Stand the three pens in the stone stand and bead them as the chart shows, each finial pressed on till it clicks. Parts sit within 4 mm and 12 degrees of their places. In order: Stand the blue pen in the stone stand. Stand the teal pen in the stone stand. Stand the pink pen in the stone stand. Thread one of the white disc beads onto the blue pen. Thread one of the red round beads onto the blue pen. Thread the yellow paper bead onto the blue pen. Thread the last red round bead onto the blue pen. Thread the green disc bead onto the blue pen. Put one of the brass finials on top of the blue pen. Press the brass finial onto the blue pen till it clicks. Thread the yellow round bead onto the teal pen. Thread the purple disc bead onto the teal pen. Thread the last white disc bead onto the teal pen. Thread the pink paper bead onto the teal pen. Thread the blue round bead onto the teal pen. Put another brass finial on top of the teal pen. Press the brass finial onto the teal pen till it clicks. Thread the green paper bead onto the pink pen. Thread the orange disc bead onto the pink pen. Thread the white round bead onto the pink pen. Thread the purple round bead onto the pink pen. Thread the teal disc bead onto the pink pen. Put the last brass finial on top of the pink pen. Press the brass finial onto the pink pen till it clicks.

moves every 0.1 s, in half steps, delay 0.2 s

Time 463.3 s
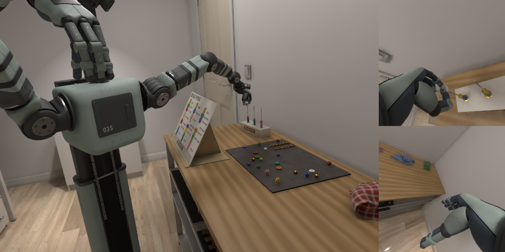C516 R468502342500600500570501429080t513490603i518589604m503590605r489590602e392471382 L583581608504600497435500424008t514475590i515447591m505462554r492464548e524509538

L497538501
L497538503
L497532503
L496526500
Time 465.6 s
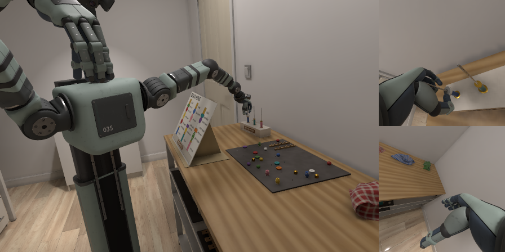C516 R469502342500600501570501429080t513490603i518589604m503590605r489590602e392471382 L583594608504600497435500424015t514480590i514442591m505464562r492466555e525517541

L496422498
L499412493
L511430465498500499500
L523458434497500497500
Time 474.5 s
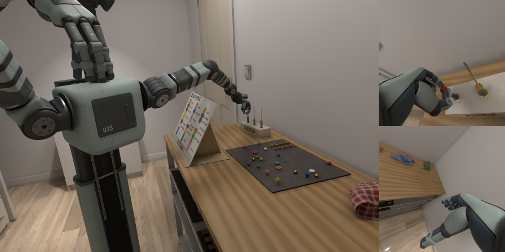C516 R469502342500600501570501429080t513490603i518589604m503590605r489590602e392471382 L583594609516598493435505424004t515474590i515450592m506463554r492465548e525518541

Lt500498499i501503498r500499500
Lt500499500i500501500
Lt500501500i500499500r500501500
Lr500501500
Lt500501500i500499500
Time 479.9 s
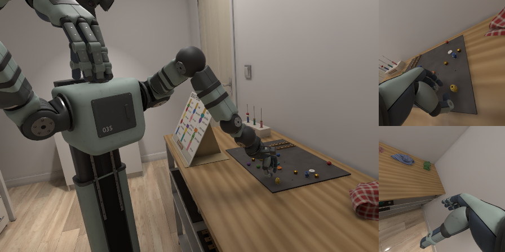C516 R468502342500600501570501429080t513490603i518589604m503590605r489590602e392470382 L570607448517598486435501424011t514478590i514444592m506463562r492467555e505504440

L515522496
L511522496
L508520497
L505516498
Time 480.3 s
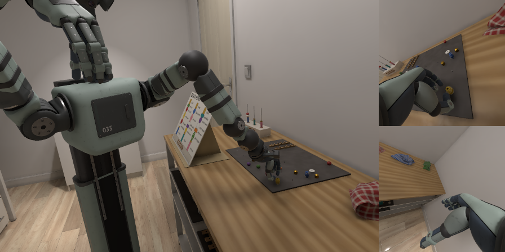C516 R468502341500600501570501429080t513490603i518589604m503590605r489590602e392470382 L572611447517598486435501424011t514478590i514444592m506463562r492467555e507507440

L500510500
hold
hold
L499498502
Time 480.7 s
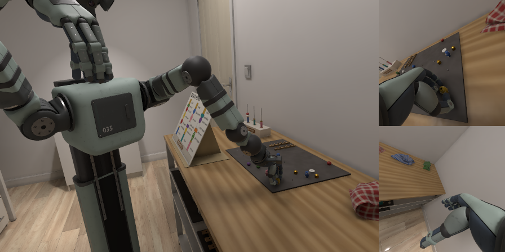C516 R468502341500600501570501429080t513490603i518589604m503590605r489590602e392470382 L574614447517598486435501424011t514478590i514444592m506463562r492467555e509511440

hold
hold
hold
L501500503
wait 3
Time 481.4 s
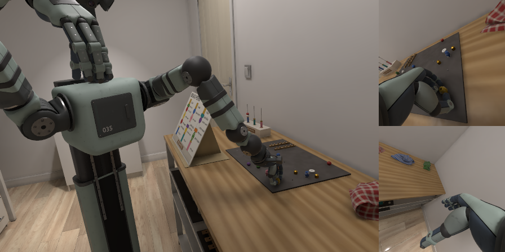C516 R468502341500600501570501429080t513490603i518589604m503590605r489590602e392470382 L574614447517597486435501424011t514478590i514444592m506463562r492467555e509511440

Lt500497501i500504500
Lt500495501i501505500
Lt500496500i501505500
Lt500497500i501505500
Lt500503500i501505500
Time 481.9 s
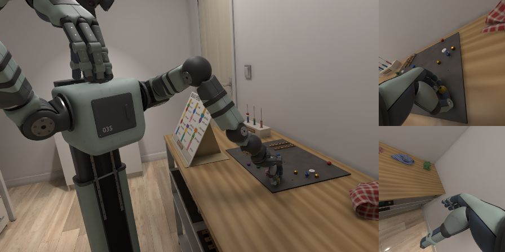C516 R468502341500600501570501429080t513490603i518589604m503590605r489590602e392470382 L574615447517598486435501424006t514474591i515448592m506463562r492467555e509511440

Lt500502499i500501499
Lt500498498i500502498m500500499r500500499
Lt501495498i500502498m500500497r500500497
Li500503499
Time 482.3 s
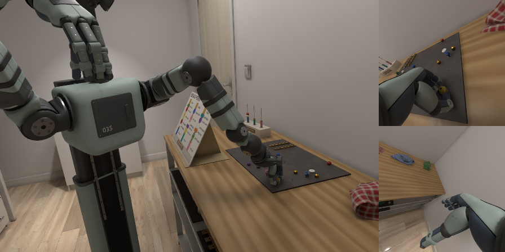C516 R468502341500600501570501429080t513490603i518589604m503590605r489590602e392470382 L574615447517598486435501424006t514476591i516451592m506463562r492467555e509511440

Lt500496499m500500497
Li501504499m500500497r500500498
Lt500496499r500500498
Lm500500497r500500498
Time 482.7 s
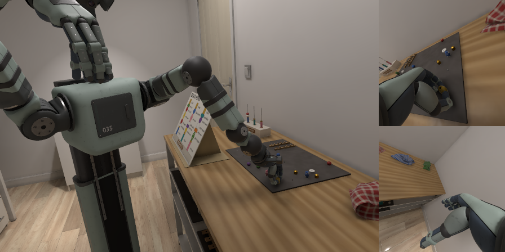C516 R468502341500600501570501429080t513490603i518589604m503590605r489590602e392470382 L574615447517598486435501424004t515474590i515451592m506463558r492467552e509511440

L499494502
L499486502i500504498r500499498
L498474504
L499456506
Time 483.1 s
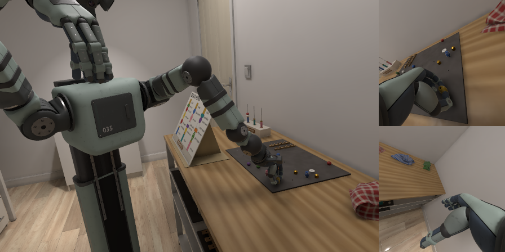C516 R468502341500600501570501429080t513490603i518589604m503590605r489590602e392470382 L574613447517598486435501424004t514474590i516451592m506463555r492466550e509510440

L501448527
L502446560m500499499r500499499
L502454589
L505464603
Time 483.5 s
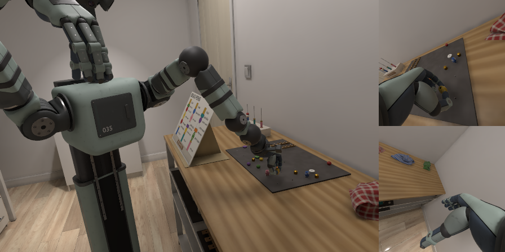C516 R468502341500600501570501429080t513490603i518589604m503590605r489590602e392470382 L574605451517598486435501424004t514474590i515451592m506463555r492465548e507504442

L506470610
L506470610e523470547
L504470609
L504470609
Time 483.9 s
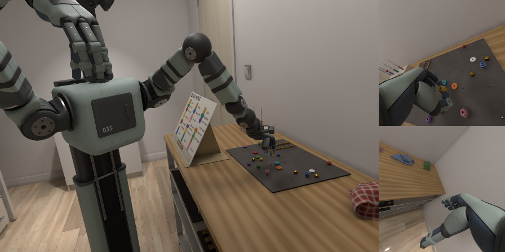C516 R468502342500600501570501429080t513490603i518589604m503590605r489590602e392470382 L575597472517598486435500424005t514474590i515451592m506462554r492465548e511494451

L502470608
L504470609
L504470609
L503470611501500498500
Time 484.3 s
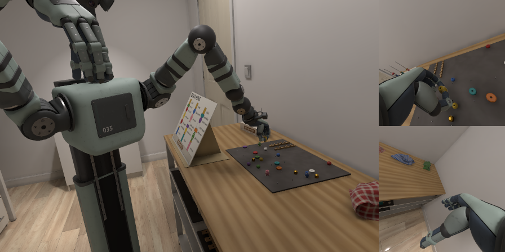C516 R468502342500600501570501429080t513490603i518589604m503590605r489590602e392470382 L576592496516598486435500424005t514474590i515451592m506462554r492465548e516488464

L502470608
L502470608
L504470609
L504470609
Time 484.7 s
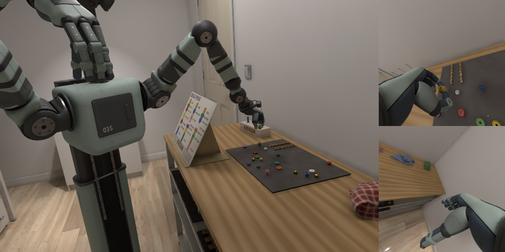C516 R469502342500600501570501429080t513490603i518589604m503590605r489590602e392470382 L577586519517598485435500424005t514474590i515451592m506462554r492465548e519483481

L502468608
L502468608
L502470608
L502474608501498498500e505514559
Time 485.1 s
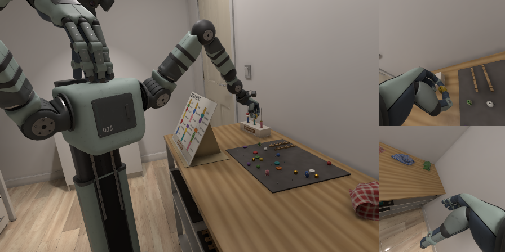C516 R469502342500600501570501429080t513490603i518589604m503590605r489590602e392470382 L578580542516598485435499424005t514474590i515451592m506462554r492465548e519480498

L502478608e515526546
L502480608e514530552
L502486610e513538558
L500490609e513546565
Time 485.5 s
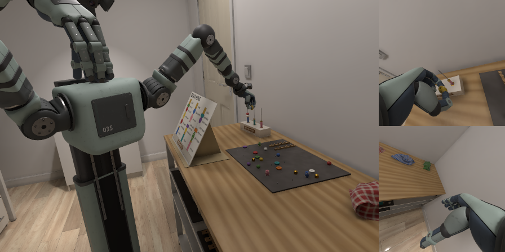C516 R469502342500600501570501429080t513490603i518589604m503590605r489590602e392470382 L579575566517597485435500424005t514474590i515451592m506462554r492465548e520483511

L501494612e511554568
L502494610e506562575
L502496604e501570577
L502496595e495576575
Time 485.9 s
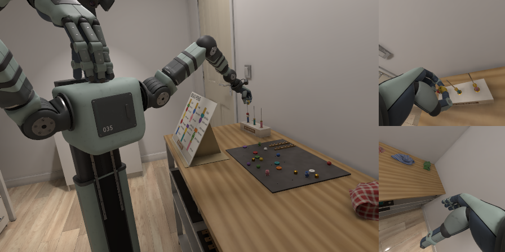C516 R469502342500600501570501429080t513490603i518589604m503590605r489590602e392470382 L580574590517597485435499424005t514474590i515451592m506462554r492465548e523493525

L500500574500502500500e490574561
L499508548e489560543
L498508523e492536527
Le498516510
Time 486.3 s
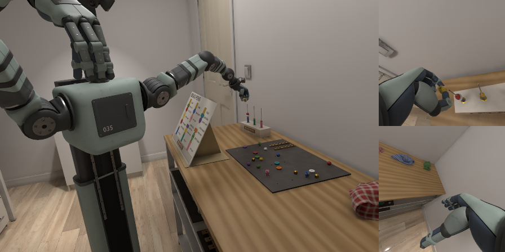C516 R469502342500600501570501429080t513490603i518589604m503590605r489590602e392470382 L581574609516598485435499424005t514474590i515451592m506462554r492465548e522508541

hold
hold
hold
hold
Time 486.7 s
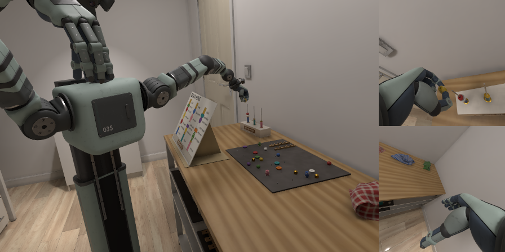C516 R469502342500600501570501429080t513490603i518589604m503590605r489590602e392471382 L581575610517597485435499424005t514474590i515451592m506462554r492465548e521513544

hold
L496498500
hold
hold
hold
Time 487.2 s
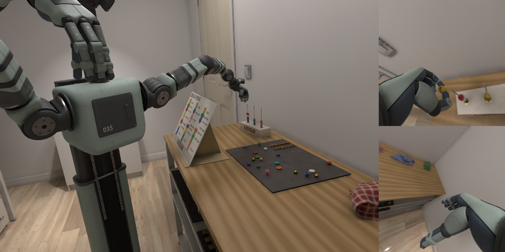C516 R469502342500600501570501429080t513490603i518589604m503590605r489590602e392471382 L581575611517597485435500424005t514474590i515451592m506462554r492465548e521513544

L500498496502500496500
L504500491503500493500
L507502488506500492500
L505504489506500492500
L503506493
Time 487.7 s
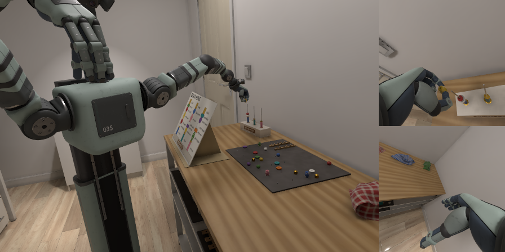C516 R469502342500600500570501429080t513490603i518589604m503590605r489590602e392471382 L582575610519597486435502424005t514474590i515451592m506462554r492465548e522512542

L500508496502500496500
L498508499
L497506501
L497508501
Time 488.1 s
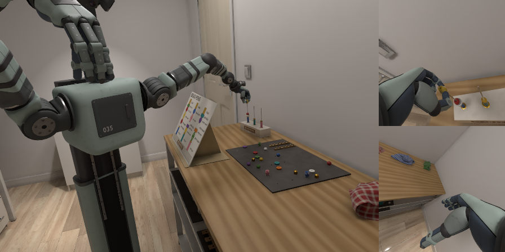C516 R469502342499600501570501429080t513490603i518589604m503590605r489590602e392471382 L583577608523597489435507424005t514474590i515451592m506462554r492465548e524511539

L497512501
L497522501
L497532501
L497534501
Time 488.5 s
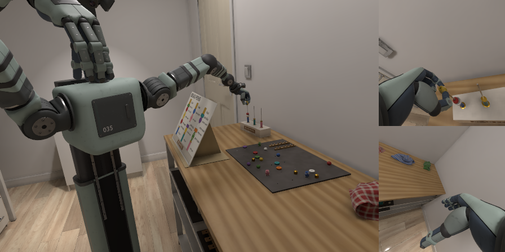C516 R469502342500600501570501429080t513490603i518589604m503590605r489590602e392471382 L583580608523597489435507424005t514474590i515451592m506462554r492465548e524512540

L497534501
L497530501
L497524501
L498512499
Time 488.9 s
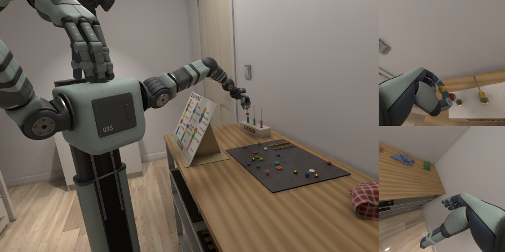C516 R469502342500600501570501429080t513490603i518589604m503590605r489590602e392471382 L583588608523597489435507424005t514474590i515451592m506462554r492465548e524517541

hold
L496498500
L496498500
Li501503499
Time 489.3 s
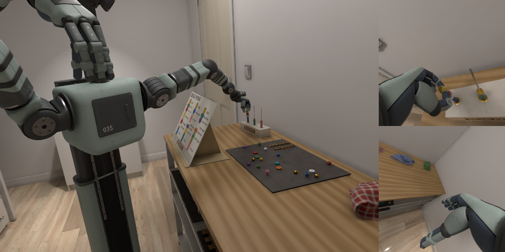C516 R469502342500600501570501429080t513490603i518589604m503590605r489590602e392471382 L583591608523597489435507424005t514474590i515451592m506462554r492465548e524518542

Lt500499500i500501500
Lt500501500i500499500
hold
Lt500501500
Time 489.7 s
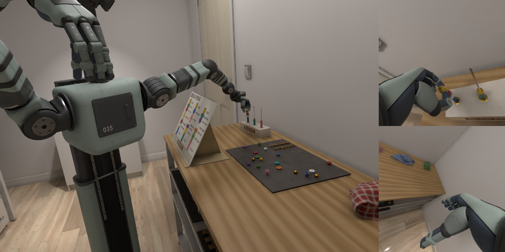C516 R469502342500600501570501429080t513490603i518589604m503590605r489590602e392471382 L583591609523597489435507424005t514474591i515451592m506462554r492465548e524518542

Lt500501500i500499500
Lt500504500i500497500
Lt500505500i499493500m500501502r500501502
Lt500503500i499495500m500501505r500501504
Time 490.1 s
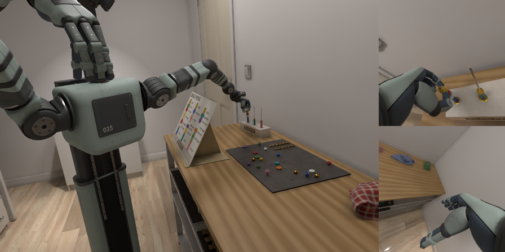C516 R469502342500600501570501429080t513490603i518589604m503590605r489590602e392471382 L583591608523597489435507424007t514476591i515450592m506462554r492465548e524518542

Lt500499500m500501506r500501505
Lm500500505r500501505
Lm500500503
L498494499m500500502r500500502
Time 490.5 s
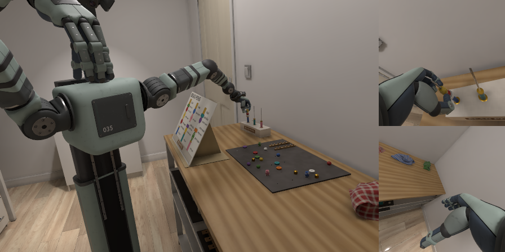C516 R469502342500600501570501429080t513490603i518589604m503590605r489590602e392471382 L583591608523597489435507424013t514479591i514444592m506464558r492466551e524518542

L498474499
L498450499r500500501
L499426493
L501418483
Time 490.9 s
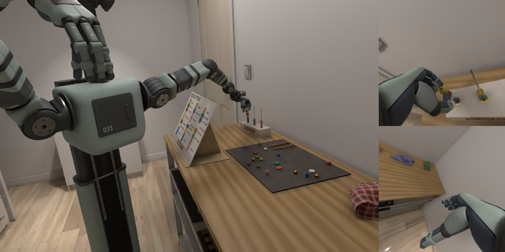C516 R469502342499600500570501429080t513490603i518589604m503590605r489590602e392471382 L583587609523597489435507424011t514478591i514444592m506464562r492466555e524515541

L516442450500502500500
L529476414497506501500
L537496396497506501500
L538502394497506501500
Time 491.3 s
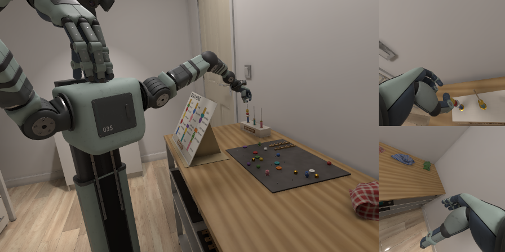C516 R468502342500600500570501429080t513490603i518589604m503590605r489590602e392471382 L585574604524597489435507424011t514478591i514444592m506464562r492466555e526508535

L535502395497506501500
L533502396497506501500
L532506398497506501500
L535512397497506501500e514500430
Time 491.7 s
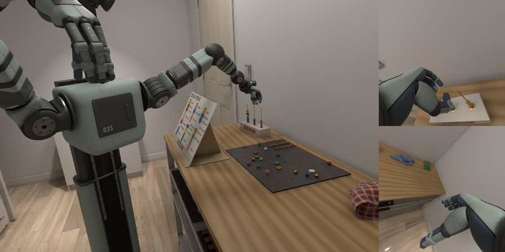C516 R469502342499600501570501429080t513490603i518589604m503590605r489590602e392471382 L594574581522597486431506427011t514478591i514444592m506464562r492466555e530501519

L535520397497506501500
L534526399497506501500
L533528401498506499500
L531530400498506499500
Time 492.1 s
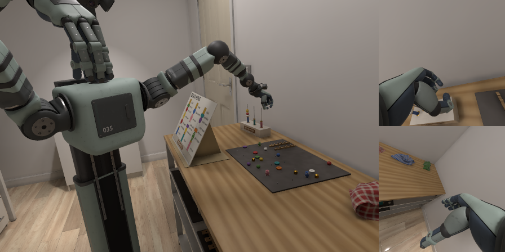C516 R469502342500600500570501429080t513490603i518589604m503590605r489590602e392471382 L601577559521596484428504430011t514478591i514444592m506464562r492466555e533500504

L531530400497506501500
L532532403497506501500
L532532403498506499500
L532532403498506499500e507532450
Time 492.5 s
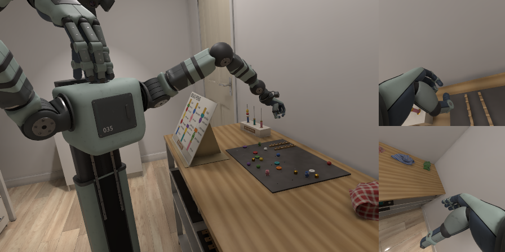C516 R469502342500600500570501429080t513490603i518589604m503590605r489590602e392471382 L610585534520596481425502434011t514478591i514444592m506464562r492466555e535504490

L532532403497506501500e506538452
L531534400499506502500e503538458
L531532400500506500500e503538464
L531530400498506499500e505542469
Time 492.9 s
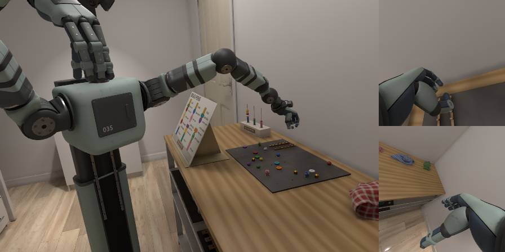C516 R469502342500600501570501429080t513490603i518589604m503590605r489590602e392470382 L618592513518596479422501437011t514478591i514444592m506464562r492466555e536511480

L530532402497506501500e503548473
L531532405497506501500e505556478
L529536414498506499500
L524540430498506499500
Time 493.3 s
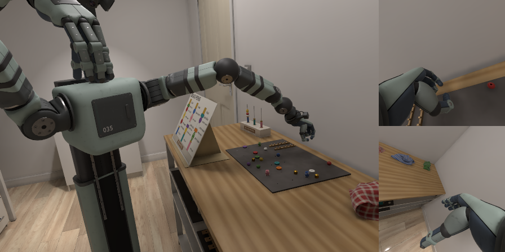C516 R469502342500600501570501429080t513490603i518589604m503590605r489590602e392470382 L624599494517596478420500440011t514478591i514444592m506464562r492466555e536517475

L516536454
L508526477
L501514492
hold
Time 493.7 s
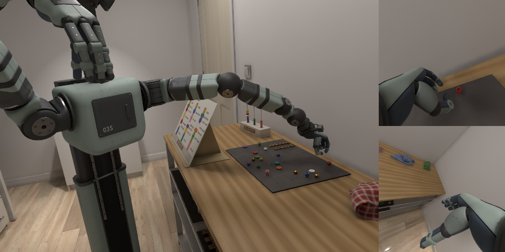C516 R469502342500600501570501429080t513490603i518589604m503590605r489590602e392470382 L631607479516596476418499443011t514478591i514444592m506464562r492466555e537529474

hold
hold
hold
hold
L496496498
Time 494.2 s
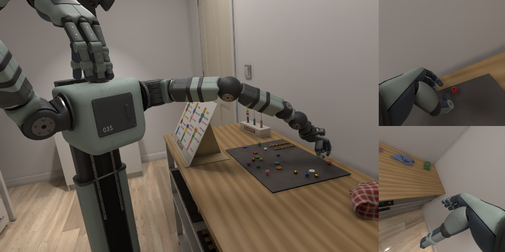C516 R469502342500600501570501429080t513490603i518589604m503590605r489590602e392470382 L631609477516596476418500443011t514478591i514444592m506464562r492466555e537532474

hold
hold
hold
L501506492
L506516485
